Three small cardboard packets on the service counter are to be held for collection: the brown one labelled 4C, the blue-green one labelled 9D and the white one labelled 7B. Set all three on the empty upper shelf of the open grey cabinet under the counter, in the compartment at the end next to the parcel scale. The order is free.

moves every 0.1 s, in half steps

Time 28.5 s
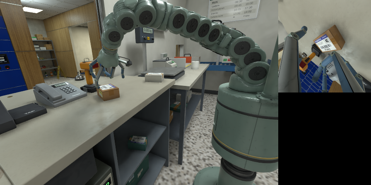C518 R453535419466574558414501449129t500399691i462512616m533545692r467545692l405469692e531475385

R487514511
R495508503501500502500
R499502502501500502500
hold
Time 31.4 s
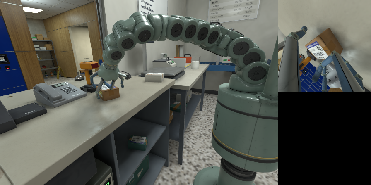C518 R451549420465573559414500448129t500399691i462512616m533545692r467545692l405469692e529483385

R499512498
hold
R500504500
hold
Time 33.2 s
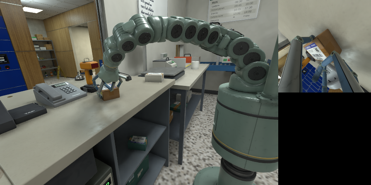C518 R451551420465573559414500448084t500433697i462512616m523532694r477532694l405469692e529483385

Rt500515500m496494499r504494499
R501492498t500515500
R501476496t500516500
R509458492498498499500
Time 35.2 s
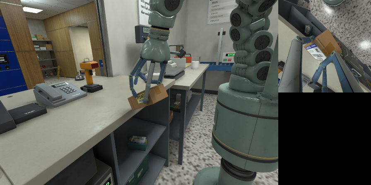C518 R506542365481597518430500429084t500435697i462512616m524532694r477532695l405469692e569448360

R545584459488492490500
R533592470488492492500
R526598482489492495500
R516604496492492500500
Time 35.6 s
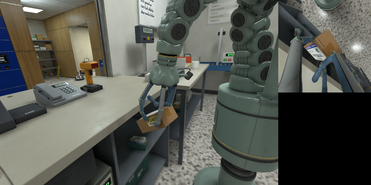C518 R513562359485598509434497425084t500435697i462512616m524533694r477532695l405469692e568454357

R503606505495490505500
R491602516495490509500
R485602529497490512500
R479598538498490514500
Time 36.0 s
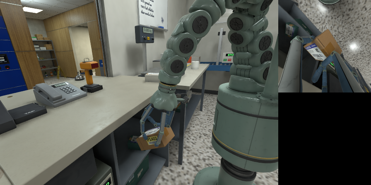C518 R511585363479598504440490421084t500435697i462512616m524533694r477532695l405469692e560464359

R470592541499492518500
R466590546501492519500
R461586551503492520500
R457584554503494520500
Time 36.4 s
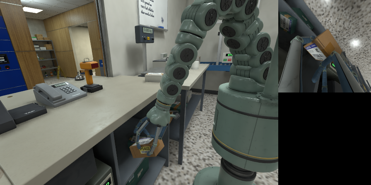C518 R502604373467594503446484417084t500435697i462512616m524532694r477532695l405469692e548478367

R457580556504496522500
R454578558506496523500
R450576559507496521500
R446574559509498519500
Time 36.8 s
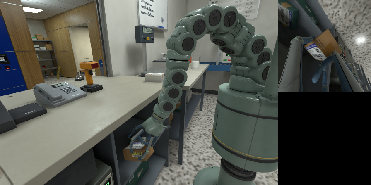C518 R492621385454589505451480415084t500435697i462512616m524533694r477532695l405469692e537497377

R445572561511500520500
R445570561515502519500
R441568560518504518500e477598514
R443570554521504514500e477598516
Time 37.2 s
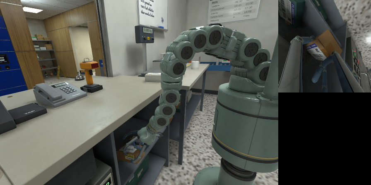C518 R481636397445582515452484414084t500435697i462512616m524533694r477532695l405469692e531517381

R432568558526506512500
R439566547524506509500
R458564538523506507500
R469558529517504505500
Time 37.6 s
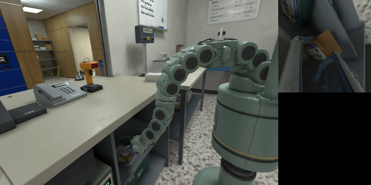C518 R470651408442575531449497414084t500435697i462512616m524533694r477532695l405469692e527538383

R479548515512504503500
R486536506
R493526502
R494514500501500502500
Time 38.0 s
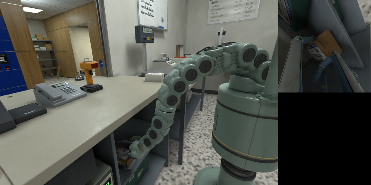C518 R468658410442574535448500415084t500435697i462512616m524533694r477532695l405469692e527549381

hold
hold
hold
R500502500
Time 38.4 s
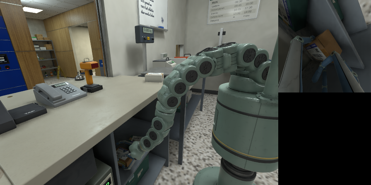C518 R467658410442573535448500415084t500435697i462512616m524533694r477532695l405469692e527550381

R500506500
R500510500
R500510500
R500510500
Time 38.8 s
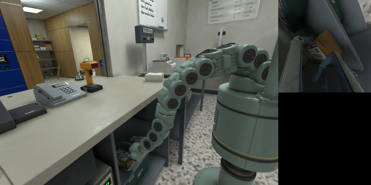C518 R467661410442573535448500415084t500435697i462512616m524533694r477532695l405469692e528552381

R500510500
R500512500
R500498500
hold
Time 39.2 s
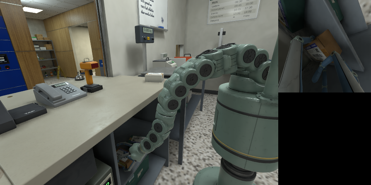C518 R467661410442573535448500415084t500435697i462512616m524532694r477532694l405469692e528553381

hold
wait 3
Rt500487498m506508501r494508501
Rt500488498m506509501r494509501
Rt500488498m507509501r493509501
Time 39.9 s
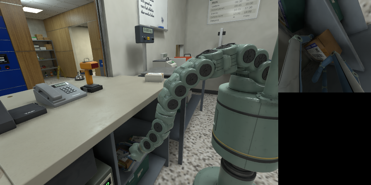C518 R467661410442573535448500415094t500429696i462512616m526536695r474536695l405469692e528553381

Rt500488498m503504499r497504499
Rt500488497m502503498r498503498
Rt500489497m502503498r498503498
R500502500t500493498m502503498r498503498
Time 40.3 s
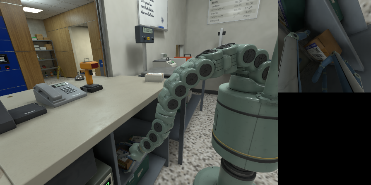C518 R467661410442573535448500415118t500411692i462512616m532544694r469543694l405469692e528553381

Rr498502498
Rt500498500m500500498
Rt500498500m500500499
Rt500498500
Rt500497500
Rt500497500
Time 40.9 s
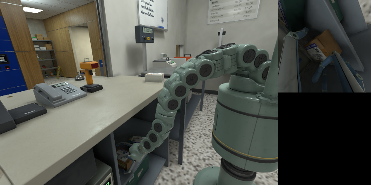C518 R467661410442573535448500415126t500404691i462512616m532545692r467545692l405469692e528553381

R505492497t500497500
R512480493t500496499
R523464486499500498500
R533450480497498495500
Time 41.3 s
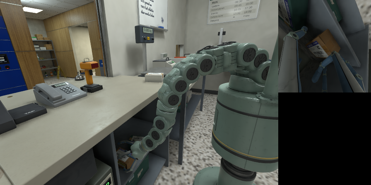C518 R471656408442574534449499414129t500400690i462512616m532545692r467545692l405469692e528548380

R543436475494498492500
R551422473491500487500
R560416473488500482500
R565414475487500480500
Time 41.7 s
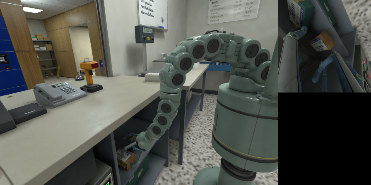C518 R481642403447580529450498414129t500399690i462512616m532545692r467545692l405469692e530527377

R569416478488498478500
R570416480486498477500
R571418485486498477500
R574418488488498478500
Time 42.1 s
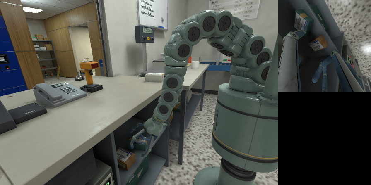C518 R498622398460590518451496413129t500399690i462512616m532545692r467545692l405469692e535502380

R573418492490498478500
R572418496491498479500
R573418498491498481500
R573416500490498483500
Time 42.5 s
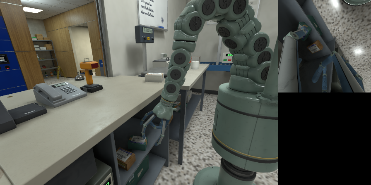C518 R513607396470595512452496412129t500399690i462512616m532545692r467545692l405469692e545481383

R572416504490498483500
R573418506493498481500
R570418511494498484500
R568416515496498486500
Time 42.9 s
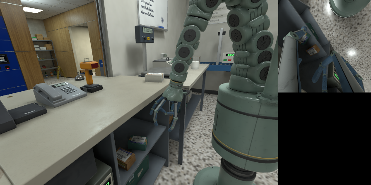C518 R530587398481598506453496412129t500399690i462512616m532545692r467545692l405469692e559463387

R567414521495498488500e580428504
R565414527494498490500e583434507
R557414535496498493500e581438515
R549416547497496495500e579444521
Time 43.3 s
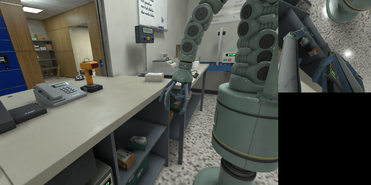C518 R544569404485599502455495411129t500399690i462512616m532545692r467545692l405469692e578448390

R539420561498496499500
R527426574501496504500
R513432585502496507500
R500440594505496512500
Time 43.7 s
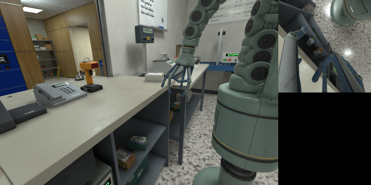C518 R548554421480598502458493410129t500399690i462512616m532545692r467545692l405469692e593438399

R491450597506496514500
R485458598508496517500
R480464600508496517500
R480468600509498519500
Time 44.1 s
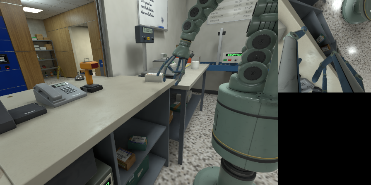C518 R544545442468594505461492408129t500399690i462512616m532545692r467545692l405469692e600435413

R477470602511498520500
R475472601513498520500
R475474603513498520500
R475476601513498520500
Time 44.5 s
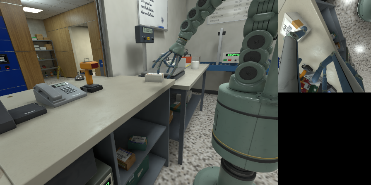C518 R538539464454588511464493407129t500399690i462512616m532545692r467545692l405469692e606435429

R475478601515500521500
R475480601514500523500e526522563
R477486595515498521500e524526563
R482492586514498516500e522530560
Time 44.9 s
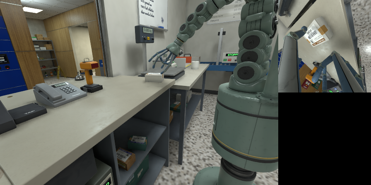C518 R533534486442579518466497406129t500399690i462512616m532545692r467545692l405469692e611440444

R485496568511500513500
R487506552509500513500
R490512535
R495514519505500505500
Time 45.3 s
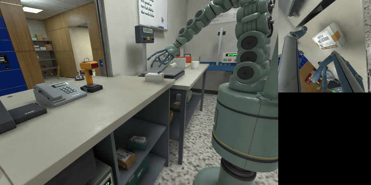C518 R530535497436574522467499406129t500399690i462512616m532545692r467545692l405469692e615446453

R496512507
hold
R498502499
hold
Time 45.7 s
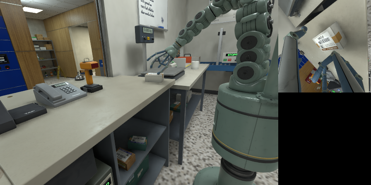C518 R530536497436573522467500406129t500399690i462512616m532545692r467545692l405469692e615448455

hold
R501502498
R502506499500502500500
R502508499
R502510501500502500500
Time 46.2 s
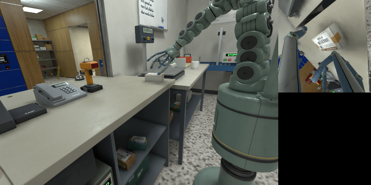C518 R530538497436573523466500406129t500399690i462512616m532545692r467545692l405469692e615448455

R502510501
R502512501500502500500
R500512500
R500512500
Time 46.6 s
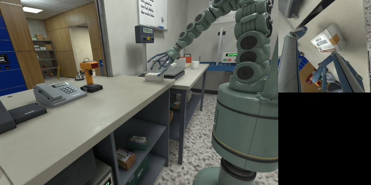C518 R530540497436573524465500406129t500399690i462512616m532545692r467545692l405469692e615450456

R500510500
R500510500
R500512500
R500512500
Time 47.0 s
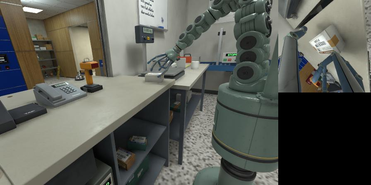C518 R530542497436573523465500406129t500399690i462512616m532545692r467545692l405469692e615451457

R500512500
R500510500
R500510500
R500510500
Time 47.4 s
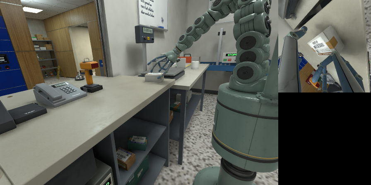C518 R530545497436573523465500406129t500399690i462512616m532545692r467545692l405469692e615453458

R500512500
R500512500
R500512500
R501512498
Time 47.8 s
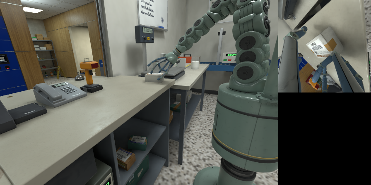C518 R530547497436573524465500406129t500399690i462512616m532545692r467545692l405469692e615455459

R501512498
R500510500
R500510500
R500512500
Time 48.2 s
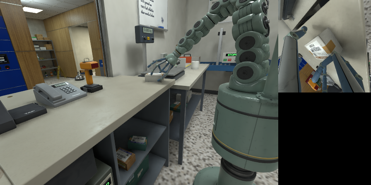C518 R530549497436573524465500406129t500399690i462512616m532545692r467545692l405469692e615456460

R500512500
R500508500
hold
hold
hold
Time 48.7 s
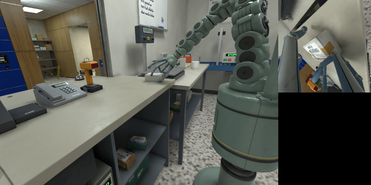C518 R530551497436573523465500406129t500399690i462512616m532545692r467545692l405469692e615457461

Rt500512503m495493500r506492500
Rt500514504m497496501r503495501
Rt500514504m497496502r503496501
Rt500514503m497496501r503496501
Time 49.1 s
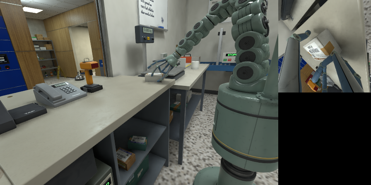C518 R530551497436573524465500406111t500414694i462512616m529540693r471540693l405469692e615457461

Rt500514503m496495501r504495501
Rt500514502m496494500r504495501
Rt500512501m496494500r504494500
Rt500509500m496494500r505494500
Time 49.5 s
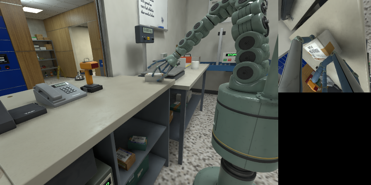C518 R530551497436573524465500406088t500432697i462512616m524533693r476533694l405469692e615457461

Rt500509500m496494500r505494500
Rt500512500m496494500r505493500
Rt500514500m496494499
Rt500515500m496494499r504494499
Rt500515500
R501492498t500516500
R502478499
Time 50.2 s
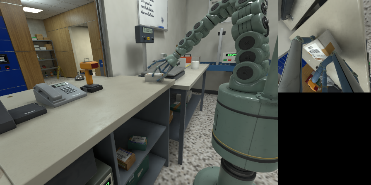C518 R531551497436573523465500406084t500435697i462512616m524533694r477532695l405469692e615457461

R510458494
R520444487
R541436474497502497500
R562440464495502495500
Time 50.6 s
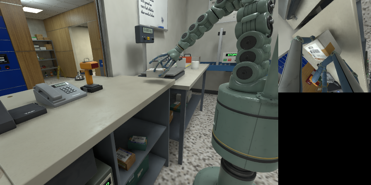C518 R535540494437574524464500407084t500436697i462512616m524533694r476532695l405469692e619449453

R576450453493502494500
R585468449490504493500e551462431
R589484449488504490500
R591498449488502490500
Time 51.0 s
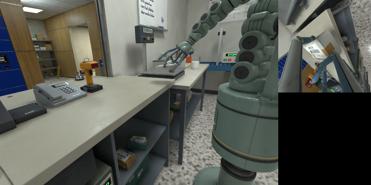C518 R553533483441578521462496408085t500436697i462512616m524533694r476532695l405469692e630440438

R590512447487502488500
R586526452483504487500
R580542454481504486500
R571562462478504483500
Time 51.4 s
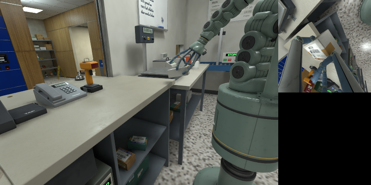C518 R572539472448584514459490410084t500436697i462512616m524533694r476532695l405469692e639440429

R557578468476504483500e484512533
R541592479478504483500
R525600486482504484500
R507604496483504485500
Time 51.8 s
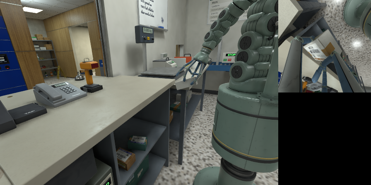C518 R581558466458591501454480413084t500436697i462512616m524533694r476532695l405469692e635446440

R493602502487504486500
R479602507493504488500
R468600510498504491500
R457596513504504493500
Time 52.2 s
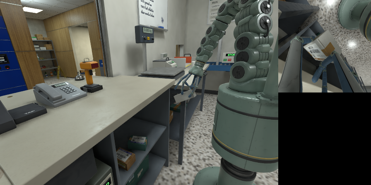C518 R578581467466594495450478416084t500436697i462512616m524533694r476532695l405469692e624459459

R450590515507506496500
R441586517511506497500
R436582519515506500500
R432578520518506501500
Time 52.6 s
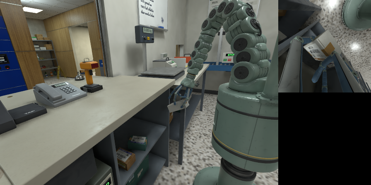C518 R568598470469595500447483417084t500436697i462512616m524533694r476532695l405469692e608475470

R429574522520504502500
R426574520522504504500
R424572520521504506500
R424570520523504508500
